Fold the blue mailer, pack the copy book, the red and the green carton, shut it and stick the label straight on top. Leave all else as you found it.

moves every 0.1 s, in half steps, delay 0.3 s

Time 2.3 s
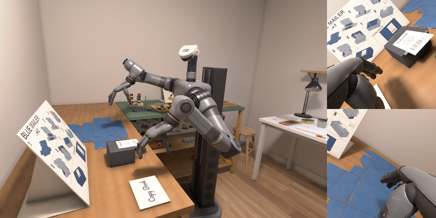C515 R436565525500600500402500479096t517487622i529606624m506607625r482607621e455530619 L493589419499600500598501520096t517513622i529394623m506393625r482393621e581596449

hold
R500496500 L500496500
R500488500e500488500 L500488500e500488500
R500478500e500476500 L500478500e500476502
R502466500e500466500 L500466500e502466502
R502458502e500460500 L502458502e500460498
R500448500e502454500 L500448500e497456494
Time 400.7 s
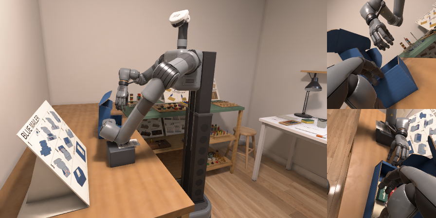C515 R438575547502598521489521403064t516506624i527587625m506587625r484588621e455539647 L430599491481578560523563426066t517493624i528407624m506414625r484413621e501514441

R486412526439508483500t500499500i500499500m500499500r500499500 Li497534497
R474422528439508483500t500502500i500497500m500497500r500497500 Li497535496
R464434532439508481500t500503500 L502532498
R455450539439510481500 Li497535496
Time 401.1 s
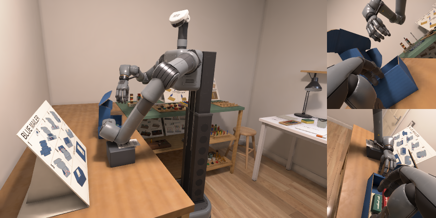C515 R438562549510599494487496401046t517515624i526578625m506578625r485578621e463537657 L430599491481578560523563426066t517493624i528408624m506414625r484413621e501514441

R450466544439510483500t501509499i500495499m500497499r500499500
R445484551439508483500t500501500i500499500m500499500 L502532498
R441502553439508481500 L502530498i497535495
R437522556439508481500t499497500 L501532496
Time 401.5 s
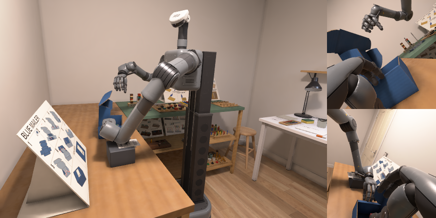C515 R433547555519585451478455414043t517517624i526576625m506576625r485575621e481540666 L430599491481578560523563426065t517493624i528410624m506414625r484413621e501514441

R434538558439508483500t500499500i500501500
R432550560439508483500 L501532496
R431556557439508483500 L501530496
R440550545449508483500 Li497534494
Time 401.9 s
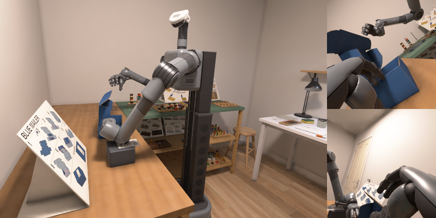C515 R422544565524552418465425443040t517519624i526574625m506575625r485575621e493556656 L430598491481578560523563426065t517493624i527411625m506414625r484413621e501514440

R452540529462506487500 Li497534494
R470524515479502493500
R486510502492500497500 Lm500499500
L503530493
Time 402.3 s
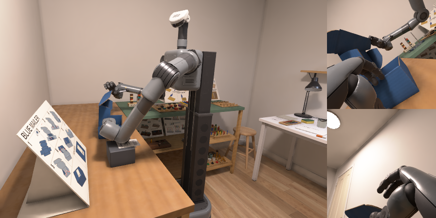C515 R408553578521510403453414481040t517518623i526575625m506575625r485575621e493566639 L430598492481578560523563426064t517493624i527411625m506414625r484413621e501514440

Lm500498500
hold
hold
hold
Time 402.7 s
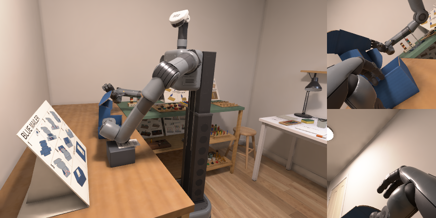C515 R405555580521499402451413490040t517518623i526575625m506575625r485575621e490567635 L430598491481578560523563426064t517494624i527412624m506414625r484413621e501514440

R495504495 Lm500497500
Li497533495
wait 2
R500502470502500498500r500497500 Lm500497500
R504502445t500507499i500496499m500498499
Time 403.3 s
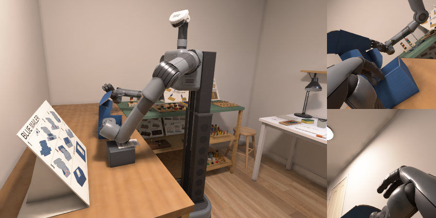C515 R405555579521499402451414490040t517518623i526575625m506575625r485575621e490567635 L430598491481578560524562426064t517494624i527412624m506414624r484413621e501514440

R509502436t500502500i500498500m500498500r500498500
R507502438502500498500t500506500i500497500m500498500r500499500e508502485 Lm500497500
R506502445t501514497i499493499m500496499e504500489 Li497533495
R505502453t500502500i500499500m500499500 L502530498
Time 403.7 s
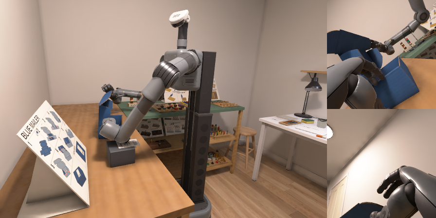C515 R406555572521500402450414490036t517521623i526573624m506574624r485573621e491568633 L430598491481578559524562425064t517494624i527412624m506413624r484413621e501514440

R504504455t500496501 Li497532495
R504504457
R500502472
R498502488
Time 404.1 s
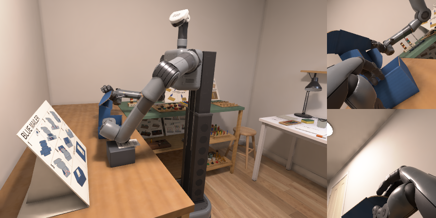C515 R409555561521500402449415489025t517529622i526569624m506571624r485572621e492569630 L430598491481578559524562425064t517494624i527412625m506413624r484413621e501513440

hold
Lm500497501
hold
hold
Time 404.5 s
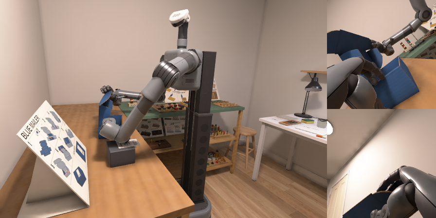C515 R410555557521500402449414489033t517522624i526571624m506572624r485572621e493569628 L430598491481578559524562425064t517494624i527412624m506413624r484413621e501513440

Rt500506499i500496500m500495500r500495500
hold
Rt500505500i500496500m500495500r500495500
Rt500503500i500496500m500495500r500495500
Rt500502500i500496500m500495500r500495500
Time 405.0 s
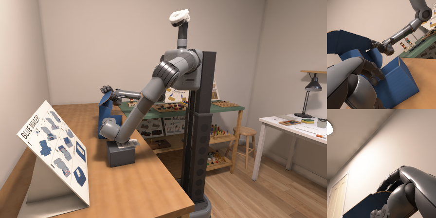C515 R410555557521500402449414489032t517523624i526571624m506571624r485571621e493569628 L430598491481578559523562425064t517494624i527412624m506413624r484413621e501513440

Rt500503500i500496500m500495500r500495500 Li497532496
Rt500503500i500496500m500495500r500495500
Rt500503500i500496500m500495500r500495500
Rt500504500i500496500m500495500r500495500 Lm500497501
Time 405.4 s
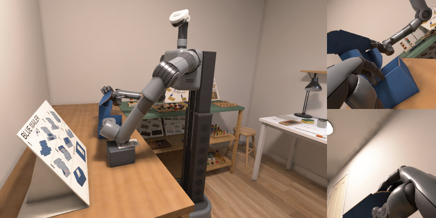C515 R410555557521500402449414489020t517528623i525565624m506564624r486565621e493569628 L430598491481578559523562425064t517494624i527412624m506413624r484413621e501513440

Rt500504500i500496500m500495500r500495500 Li497532495
Rt500504500i500496500m500499500r500495500
Rt500504500i500496500m500501500r500495500 Li497533495
Rt500504500i500495500r500499500
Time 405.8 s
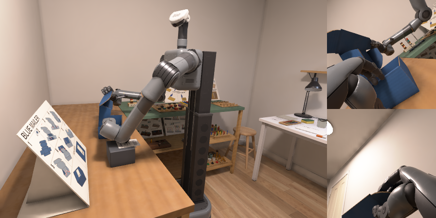C515 R409555557521500402449414489011t517532623i525561624m506558625r486559621e493569628 L430598491481578559524562425065t517494624i527412625m506413625r484413621e501513440

Rt499504500i500495500
Rt500504500i500495500 Li497533494
Rt500505498i500497499m500497499r500498499 Lm500498501
Rt502515494i499492496m500494498r500496498
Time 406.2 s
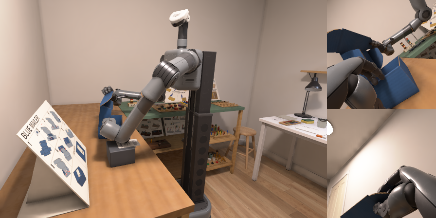C515 R410555557521500402449414489004t517537623i524556625m506558625r487555622e493569628 L430598491481578559523562425065t517494624i527412625m506413625r484413621e501513440

Rt503524489i499486493m500492497r500495498 Li497533494
Rt504525488i499485493m500493497 Li497533494
Rt504525489i499484493m500493497
hold
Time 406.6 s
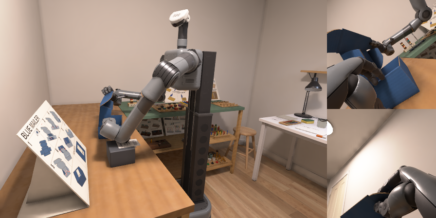C515 R410555557521500402449414489000t517539623i524554625m506556624r487555621e493569628 L430598491481578559523562425064t517494624i527413625m506413625r484413621e501513440

hold
Lm500496500
hold
hold
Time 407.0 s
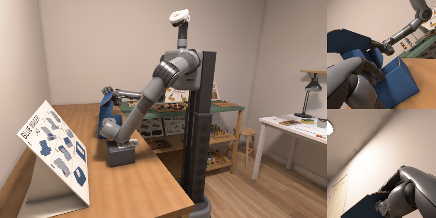C515 R410555557521500402449414489000t517540623i524554625m506554624r487554621e493569628 L430598491481578559523562425064t517494624i527413625m506414625r484413621e501513440

R490498497504500483500
R485492496508500469500
R483490494509500462500
R483492494508500460500
R483492494508500460500e505486546
R483492494508502460500 Lm500496501
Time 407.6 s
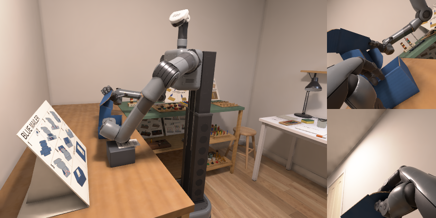C515 R408554557521500402441421487000t517540623i524554625m506554624r487554621e494569630 L430598491481578559524562426064t517494624i527413625m506413624r484413621e501513440

R481494495508502460500
R481494495508500460500
R481494495508500460500 Lm500495501
R479496495509500462500
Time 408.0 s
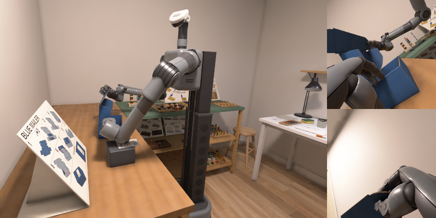C515 R406552556521500402420442483000t517540623i524554625m506554624r487554621e495566639 L430598491481578560524562426064t517494624i527413625m506413624r484413621e501513440

R479496495509500462500
R479496495508502460500e459436565
R479498495508502460500
R479498495508500460500
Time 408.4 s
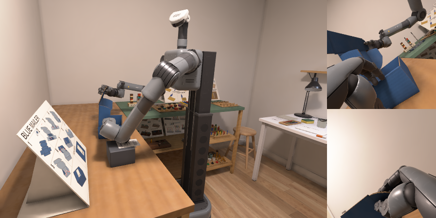C515 R403551555521500402408468480000t517540623i524553624m506554624r487554621e491560650 L430598491481578559523562426064t517494624i527413625m506413625r484413621e501513440

R477500495508500460500 Lm500495500
R477502495508500460500
R479502495511500462500
R479504495510500460500
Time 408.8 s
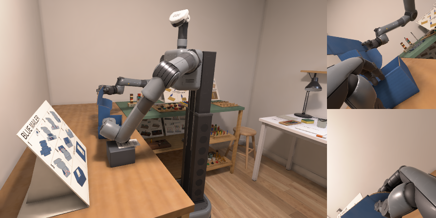C515 R399550554521500402402497479000t517540623i524553624m506554624r487555621e482545662 L430598491481578559524562426064t517494624i527413625m506413625r484413621e501513440

R477506497508502460500
R480506499509502462500 Lm500495501
R484504498507500477500
R490502499503500492500
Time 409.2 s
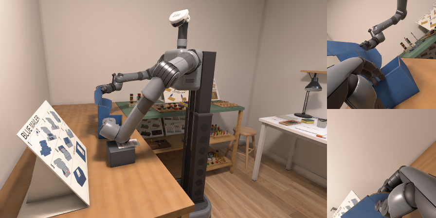C515 R396550554522500402406526479000t517540623i524553624m506554624r487555621e469526668 L430598491481578559524562425064t517494624i527413625m506413624r484413621e501513440

hold
hold
hold
R500500500499500506500t504519492i499488495m500495497r500496498
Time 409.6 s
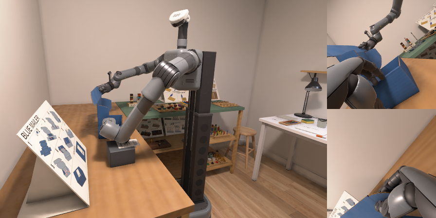C515 R393551553521500402411542481000t516540623i524553624m506555624r487555621e463515668 L430598491481578560523563426064t517494624i527413625m506413625r484413621e501513440

R504500501498502514500t501507498i500496499m500498499r500499499
R506500501495500521500t500499500i500501500m500501500r500501500
R506500499494500525500t500499500i500501500m500501500r500501500
R506502501494500525500t500499500i500502500m500502500r500502500 L502530498
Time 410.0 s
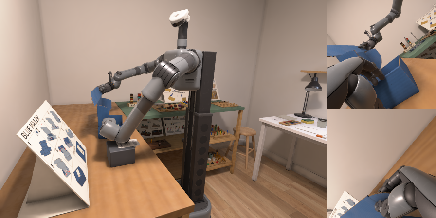C515 R394551553521500402410540481000t516540623i524553624m506555624r487555621e464516668 L430598491481578560524563426064t517494624i527413625m506413625r484413621e501513440

R508502499496500525500t500499500i500502500m500502500r500502500e535558493
R506502497496500525500t500495500i501506500m500505500r500504500e536562487
R506502497494500527500t501488500i501512500m500511500r499508499 Lm500494501
R504504499493500523500t501484500i501515500m500512500r499513500
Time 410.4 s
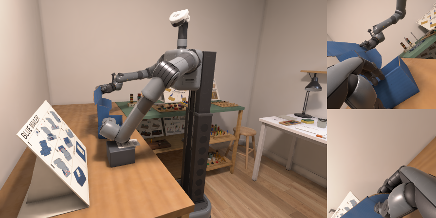C515 R396550554520500402405522480002t516537623i524555625m506557624r486558622e471527668 L430598491481578559524562425064t517494624i527413625m506413625r484413621e501513440

R502504500496500517500t501484500i502516500m500513500
R500504498497500510500t500489500m500511500r499510500
Rr499507500
hold
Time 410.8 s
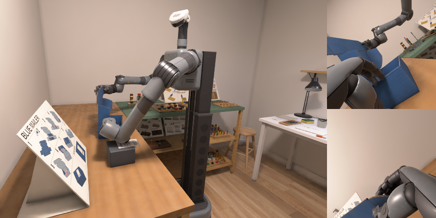C515 R398550555520500402402503480023t517527624i525566625m506566624r486566621e479541664 L430598491481578559524562425064t517494624i527413625m506413625r484413621e501513440

hold
hold
Lm500494500
R494502501t500498500i500503500m500502500r500503500
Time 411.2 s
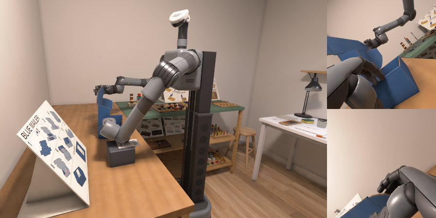C515 R398550555520500402402498480044t517517624i526576625m506577624r485576621e482545662 L430598491481578559524562425064t517494624i527413625m506413625r484413621e501513440

R491502524t500495500i501505500m500505500r500505500e509496509
R487502550
R485502563
R485502565500500500500
R487502563500500502500 L501530496
